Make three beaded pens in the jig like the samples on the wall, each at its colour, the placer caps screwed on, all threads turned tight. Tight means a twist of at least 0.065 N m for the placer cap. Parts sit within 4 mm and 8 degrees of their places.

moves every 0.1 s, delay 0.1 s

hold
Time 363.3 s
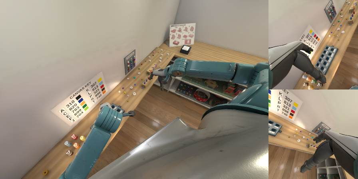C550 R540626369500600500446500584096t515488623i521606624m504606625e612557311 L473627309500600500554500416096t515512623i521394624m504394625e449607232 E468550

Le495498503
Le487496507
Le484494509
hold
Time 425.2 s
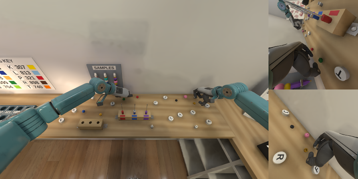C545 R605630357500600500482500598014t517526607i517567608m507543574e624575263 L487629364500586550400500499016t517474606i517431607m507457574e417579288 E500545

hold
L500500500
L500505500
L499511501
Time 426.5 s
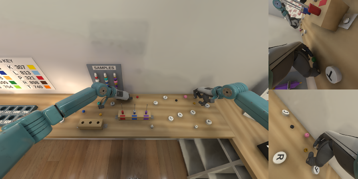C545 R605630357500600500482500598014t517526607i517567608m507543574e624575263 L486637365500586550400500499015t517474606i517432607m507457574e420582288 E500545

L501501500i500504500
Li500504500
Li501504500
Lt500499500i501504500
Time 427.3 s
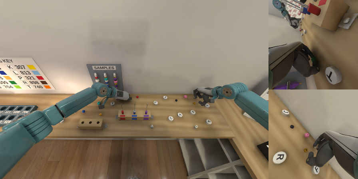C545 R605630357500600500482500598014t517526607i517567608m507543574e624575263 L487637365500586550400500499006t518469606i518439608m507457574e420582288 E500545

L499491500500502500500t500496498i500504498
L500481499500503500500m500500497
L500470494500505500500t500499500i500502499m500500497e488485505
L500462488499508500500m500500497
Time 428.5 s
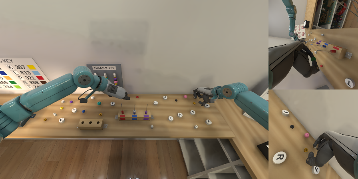C545 R605631357500600500482500598014t517526607i517567608m507543574e624575263 L488601336516587547405500532005t518467606i518439608m507455564e401569284 E500545

L502495488500503500500t500496499i500506498
Lt500498499i500504498
Lt500498499i501503499m500500501
Lm500501502
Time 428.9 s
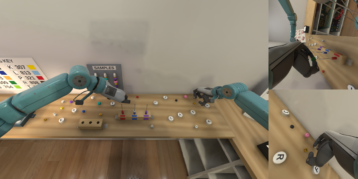C545 R605631357500600500482500598014t517526607i517567608m507543574e624575263 L489600332517587547406500534005t518468606i518440608m507455563e400569284 E500545

Lm500501503
hold
R499503500t500501500i500499500 L500504500
R496508499 L501510500
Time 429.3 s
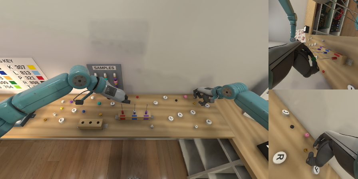C545 R605631357500600500482500598014t517526607i517567608m507543574e623575263 L489600332517587547406500534005t518468606i519439608m507456566e400569284 E500545

R495512499 L501513500
R495513499 L500512500
R496512499 L500509500497500501500
R497510499 L500508500491500503500
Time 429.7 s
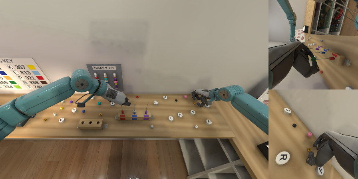C545 R603636357500600500482500598013t517527607i517567608m507543574e622578263 L489605332516588545406500534005t518468606i519439608m507456566e401571283 E500545

R498507500 L500508501486500505500
L501508501484500506500
L501507500483500506500
L500507500483500506500
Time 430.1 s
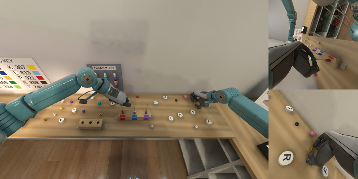C545 R602638356500600500482500598013t517527607i517566608m507543574e621579263 L489608332510596528406500534005t518467606i519439608m507456566e407570289 E500545

L500508501483500507500
L500509501483500507500
L500513500487500505500
L500521500494500502500e509504503
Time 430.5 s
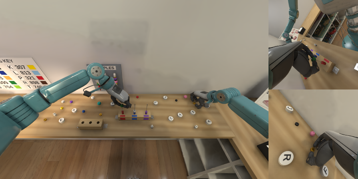C545 R602638356500600500482500598013t517527607i517566608m507543574e621579263 L488613331501600501406500534005t518467606i519439608m507456566e416569293 E500545

L500525500
L500521500
L501513500
L500506500
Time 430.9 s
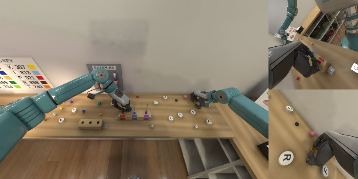C545 R602638356500600500482500598013t517527607i517566608m507543574e621578263 L489622331500600500406500534005t518467606i519439608m507456566e417572293 E500545

hold
hold
hold
hold
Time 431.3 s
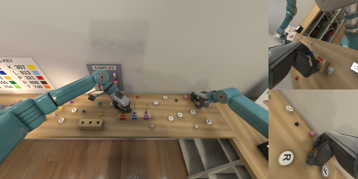C545 R602638356500600500482500598013t517527607i517566608m507543574e621578263 L489622331500600500406500534005t518467606i519439608m507456566e417572293 E500545

hold
hold
hold
hold
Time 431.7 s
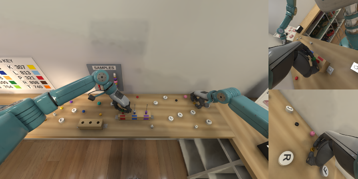C545 R602638356500600500482500598013t517527607i517566608m507543574e621578263 L489622331500600500406500534005t518467606i519439608m507456566e417572293 E500545

hold
R500501500t500504500i500495500 Lt500499500i500502499
R500502500 L500501500t500500499i500501500
Rt500504500i501495500 Lt500501500i500499500
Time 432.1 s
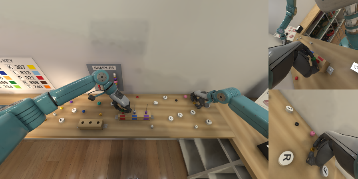C545 R602638357500600501482500598008t517530607i518563608m507543574e621579263 L489622331500600500406500534005t518468606i518439608m507456566e417572293 E500545

Ri500495500 L500498500t500502500i500498500
Rt500502500i500495500 L500489500t500503500i500498500
Rt500502500i500495500 L500478500t500503500i500497500
Rt500499500i500499500 L500467500t499508501i499492499m500500503
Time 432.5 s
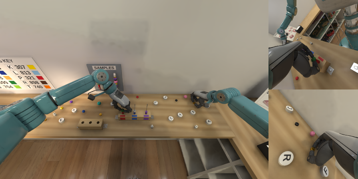C545 R602638357500600501482499598004t517532607i518559608m507543574e621579263 L489619331500600500406500534009t518470606i518437608m507456566e416570293 E500545

Rt500501498i500499498m500500499 L500462500499498500500t499506501m500500505
Rt501504497i501497497m500500497 L500468500499493500500t499504500m500500506
Rt501505498i501496498 L498479501499486499500
Ri501495499m500500497 L494489503499482498500m500500503e482495493
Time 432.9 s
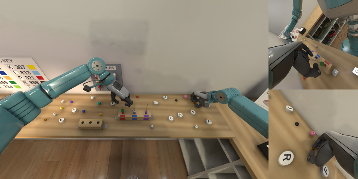C545 R602638356500600500482500598002t518533605i519558607m507543572e621579263 L488605331500600500404501527019t517477607i517429607m507456572e413565294 E500545

Rt500504499m500500497 L492493505499481498500
R500501500i501494498m500500497 L490498506499482498500
Rm500500497 L489502506499482498500
L489505506499481498500
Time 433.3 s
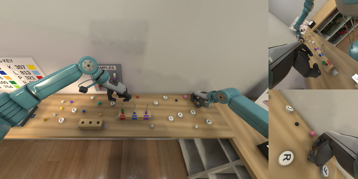C545 R602638357500600501482499598002t518533606i519558607m507543568e621579263 L485603333504600499400504499019t517477606i517429607m507456574e405565290 E500545

Rm500500497 L489505506499481498500
L490505506499481498500
Rm500500497 L490505505499481498500
L489506505499482498500
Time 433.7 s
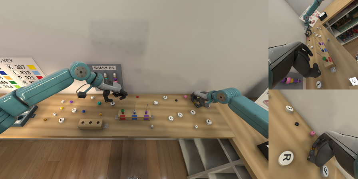C545 R602638357500600501482499598002t518533606i519558607m507543565e621579263 L480605336507600499404506471019t517477606i517429607m507456574e399566285 E500545

L489506506499482499500
Rm500501499 L489505506499481499500
L490505505499481498500
L489505506499481498500
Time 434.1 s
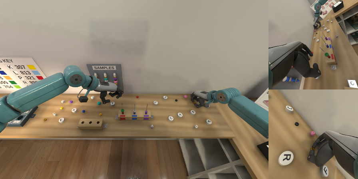C545 R602638357500600501482499598002t518533606i519558608m507544563e621579263 L475607338510600499418508443019t517477606i517429607m507456574e395567280 E500545

R500500500 L489506506499481498500
R499493500499498500500 L489506506499481498500
R497484499499495500500 L490505506499481498500
R487478497500491500500 L490504505499482499500e496501495
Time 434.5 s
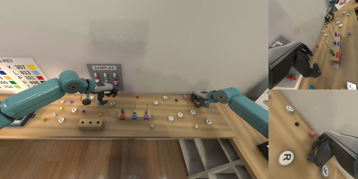C545 R602636356500600500480500598002t518533606i519558608m507544563e622577263 L471610340513599501435509424019t517477606i517429607m507456574e393569276 E500545

R477477495500487500500 L489505505499482499500
R466480493500483500500 L489506505499481498500
R460482492500482500500 L489506506499481498500
R457483492500482500500 L490505506499481499500
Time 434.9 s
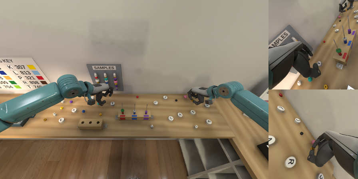C545 R588626353501600500457500590002t518533606i519558608m507544563e623575264 L466612343515599503462508408019t517477606i517429607m507456574e392571274 E500545

R457484491500481501500 L490505505499481499500
R457484491500481501500 L490506505499481498500
R457484491499482500500 L489505505499481498500
R457483491499482500500 L489505505499481499500
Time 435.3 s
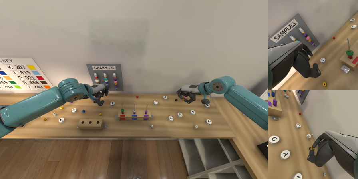C545 R570619349500600500434500575002t518533606i519558608m507544563e619576269 L461614345516599506490507401019t517477606i517429607m507456574e393574273 E500545

R457483491500481500500 L490505506499481499500
R458484491500481500500 L490506506499482498500
R458485491499482501500 L489505505500482498500
R457485491500482501500 L490505505499481499500
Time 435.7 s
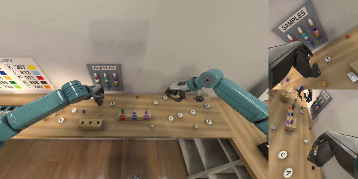C545 R551612345500600500416500554002t518533606i519558608m507544563e613576277 L457616348516598509518506402019t517477606i517429607m507456574e396578273 E500545

R456486491500481500500 L490506505499481499500e509505505
R456487491500481500500 L490506506499481499500
R456488491500482500500 L489505506499481499500
R456489491499482501500 L490505505499482498500
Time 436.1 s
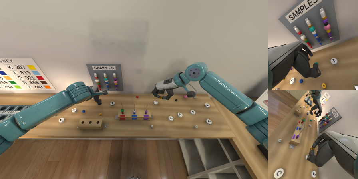C545 R535607342500600500405500531002t518533606i519558608m507544563e602576286 L453619350515598512542504409019t517477606i517429607m507456574e400580275 E500545

R456490491499482500500 L490505505499482498500
R455491491500482500500 L490505505499481499500
R455493490500481500500 L489506506499481499500
R455494490500481501500 L486508508499484499500
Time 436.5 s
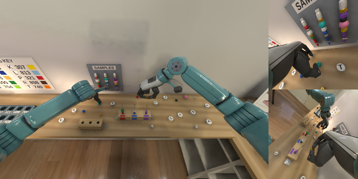C545 R515603337500600500400500504002t518533606i519558608m507544563e588574295 L448621352514598514566501424019t517477606i517429607m507456574e405583277 E500545

R458496491500483501500 L483509509499487499500
R473497495500490500500e478493509 L488506506500492499500
R491499498e494495504 L495502502500497500500
hold
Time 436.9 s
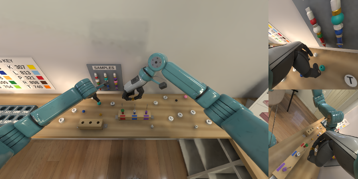C545 R501601334500600500401500484002t518533606i519558608m507544563e578571299 L443624355514598516577499436019t517477606i517429607m507456574e406584278 E500545

hold
hold
hold
R482499497500492500500 L484508509e493495499
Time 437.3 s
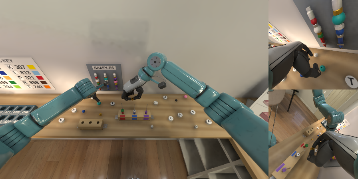C545 R501601334500600500401500485002t518533606i519558608m507544563e578571299 L443623355513598516577500436019t517477606i517429607m507456574e406584278 E500545

R466499493500486500500 L470515517
R464499493500486500500 L468515517
R475499494500490500500 L478511512
R489499497501495500500 L490505506
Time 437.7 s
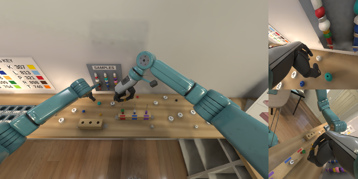C545 R490601332500600499405500468002t518533606i519558608m507544563e565568301 L432629361513598515577499436019t517477606i517429607m507456574e404582277 E500545

R497500499 L497501501
hold
hold
R501505501
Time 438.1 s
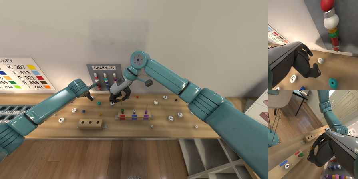C545 R487600331500600500406500465002t518533606i519558608m507544563e564568301 L430629362513598516577500436019t517477606i517429607m507456574e403582277 E500545

R501510501
R501512501
R500511501
hold
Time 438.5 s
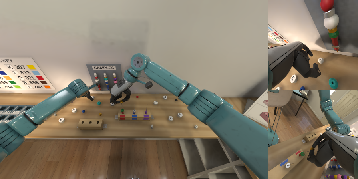C545 R488605332500600500406500466002t518533606i519558608m507544563e564570300 L430629362513598516577500436019t517477606i517429607m507456574e403582277 E500545

R500502500
hold
hold
R499508498 L503505504
R499516497 L505511507
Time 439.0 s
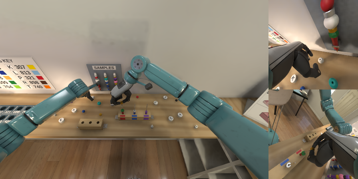C545 R488607331500600500406500466002t518533606i519558608m507544563e564571300 L431630363513598516577500436019t517477606i517429607m507456574e404582277 E500545

R500523498 L506513507
R500525500 L506513506
R500522500 L504511505
R500516500 L503509504
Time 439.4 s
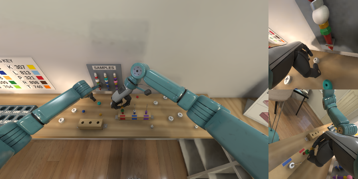C545 R488615331500600500406500466002t518533606i519558608m507544563e563575298 L433635365513598515577500436019t517477606i517429607m507456574e408584279 E500545

R500509500 L501505502
hold
hold
Rt501503499i501495497m500501500 Lt501497500i500503500
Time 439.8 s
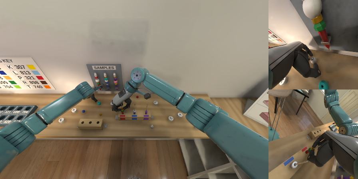C545 R488619331500600500406500466002t518533606i519558608m507544563e563576297 L433637366513598516577500436019t517477606i517429607m507456574e409585279 E500545

Rt500501500i500498499m500501500 L500501500t501495500i500505500
Rt500499500i500501500m500499500
R500498500t500499500m500499500 Lt500497500i500505500
R500489500t500498500i500502500 Li501505500
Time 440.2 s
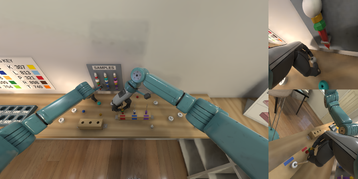C545 R488619331500600500406500466004t518533607i519559608m507544563e563576297 L433637366513598516577500436013t518473607i517434607m507456574e409585279 E500545

R500479500t500497500i500502500 Lt500498500i501505500
R500470500500502501500t499494500i499507500m500500502 Lt500502500i500501500
R501466500499505501500i499507500m500499506 Lt500499499i500501499m500500499
R506470502499511501500m500499507 Lt500497498i500503498m500500497
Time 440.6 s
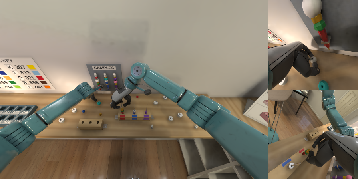C545 R488609331499600500405500468011t518528607i518564608m507544564e565572299 L433637366513598516577500436011t517473607i518437608m507456574e409585279 E500545

R511479503499516502500m499500506 L500498500t501495498i501504498
R517489505499519502500m499501505e527502497 L501491499m500500497
R521496505499519502500 L503482497t501495499i501506499m500500497
R522500505499519502500m500500502 L510477489i501506498m500500497
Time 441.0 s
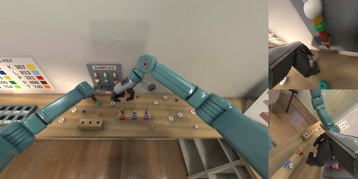C545 R493601333497600499400497491014t517526607i518567608m506544572e575573298 L434635365513598516577500436008t518470606i518438607m507456570e408584279 E500545

R522500506499519502500m500500501 L519476479m500500497e493497497
R522500506499519502500 L528477471500503500500t500495498i501506497m500500497e494499496
R522500505499519502500m500500501 L535478466500508500500e495501495
R522501505499518502500 L538479465500513500500m500500497e496501496
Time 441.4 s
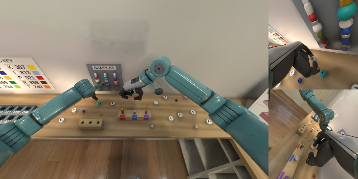C545 R504601335493600499403494523015t517526607i518567608m506544574e586576294 L445623354514598516573500432007t518470606i518438608m507456566e405584277 E500545

R522500506499518501500 L539478467499517500500e497499498
R522500506499519501500 L540478470499520500500e500498502
R522500506499519502500 L541477473499520500500m500499498e504497506
R522501506499519502500 L543476475499520500500e509497510
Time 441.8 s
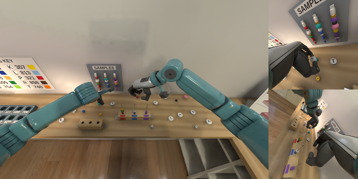C545 R512601338491600500412492546014t517526607i518567608m506543574e595578289 L460615342517598512556501417007t518469606i518438608m507456564e405583278 E500545

R522500506499519502500 L544475478500520500500e514496513
R521501505499519502500 L543476481500519500500e517496515
R521501505499518501500 L540477485499517499500e519495517
R522502506499518501500 L532481489499514499500
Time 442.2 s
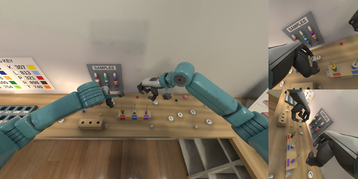C545 R522601340488599501431491572014t517526607i518567608m506543574e601580284 L481603332520598506527500404008t518469606i518438608m507455562e412581284 E500545

R522502506499519502500 L523487493500510500500
R522502505499519502500 L512493497500505500500
R522502505499519501500
R521503506499519501500
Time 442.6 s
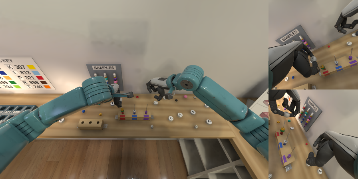C545 R531602343486599503451491587014t517526607i518567608m506543574e605581280 L487599330520598504518500402008t518469606i518438608m507455562e416580287 E500545

R521503506499519502500 L500500500
R522503505499519502500
R521504505500518501500
R521504505500518501500
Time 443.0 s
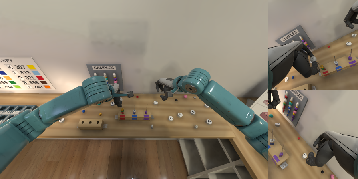C545 R541603346485599506481491598014t517526607i518567608m506543574e607583276 L487599330520598504518500402008t518469606i518438608m507455562e416580287 E500545

R521505505499519501500
R521505506499519501500
R521505506499519502500
R521506505499519502500
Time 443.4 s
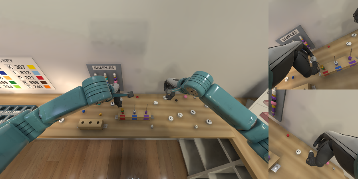C545 R550605348484598509509492599014t517526607i518567608m506543574e608585274 L487599330520598504518500402008t518469606i518438608m507455562e416580287 E500545

R521506505499519501500
R521506505499519501500
R520506505499519501500
R520507505499519501500
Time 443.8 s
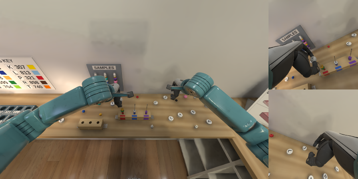C545 R559608350485598512537494593014t517526607i518567608m506543574e607587273 L487599330520598504518500402008t518469606i518438608m507455562e416580287 E500545

R520507505499519502500e498501500
R520508505499518502500
R520508505499518501500
R520508505499519501500
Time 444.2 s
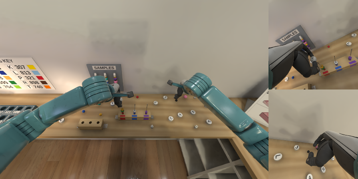C545 R567611353486598514559497581014t517526607i518567608m506543574e605588273 L487599330520598504518500402008t518469606i518438608m507455562e416580287 E500545

R520508506500519501500
R520509505500519501500
R518508504499518502500 L500500500
R511505503499511501500
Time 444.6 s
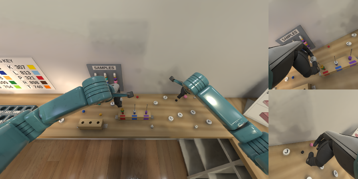C545 R576615355488598517581500559014t517526607i518567608m506543574e602589274 L487599330520598504518500402008t518469606i518438608m507455562e416580287 E500545

hold
hold
hold
R515507504500503500500
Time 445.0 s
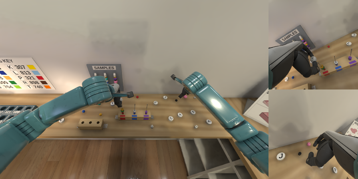C545 R578615356489598517583500556014t517526607i518567608m506543574e602589275 L487600330520598504518500402008t518469606i518438608m507455562e416580287 E500545

R531515508500506501500
R542521511500505501500
R547522512e515494492
R546522512e515493494
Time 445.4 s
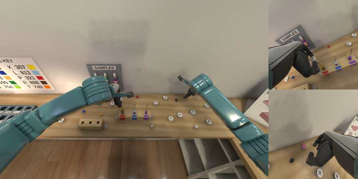C545 R594623360489598517586501551014t517526607i518567608m506543574e606588272 L487600330520598504518500402008t518469606i518438608m507455562e416580287 E500545

R543520511
R534516509
R523511506
R512506503
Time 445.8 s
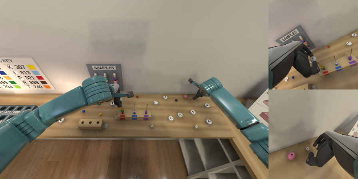C545 R608630364489598518586501551014t517526607i518567608m506543574e609586271 L487599330520598504518500402008t518469606i518438608m507455562e416580287 E500545

hold
hold
hold
L502506500
L503511501
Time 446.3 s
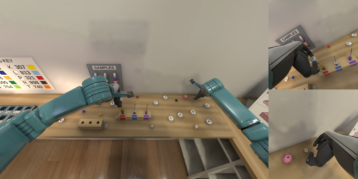C545 R610631364489598518586500551014t517526607i518567608m506543574e609586271 L487600330520598504518500402008t518469606i518438608m507455562e416581287 E500545

L502513501
L500512500
L500507500
L500502500
